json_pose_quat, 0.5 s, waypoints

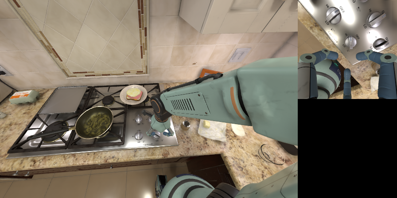R 262 181 114, -1 -1 -100, 57 -82 0, 48, tips 0 -33 134, 27 16 132, -28 16 133. Base. Head 5 50. Camera 46 217 635, 64 5 -77, 9 -100 0
{"arm": {"position": [0.262, 0.181, 0.114], "rotation": [0.001, 0.954, 0.300, -0.007], "gripper": 0.048, "thumb": [0.000, -0.033, 0.134], "index": [0.027, 0.016, 0.132], "middle": [-0.028, 0.016, 0.133]}, "base": [0.000, 0.000, 0.000], "head": [0.086, 0.874]}

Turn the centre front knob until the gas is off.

{"arm": {"position": [0.283, 0.186, 0.064], "rotation": [0.001, 0.823, 0.568, -0.002], "gripper": 0.049, "thumb": [0.000, -0.032, 0.132], "index": [0.028, 0.016, 0.132], "middle": [-0.028, 0.016, 0.132]}, "head": [0.083, 0.873]}
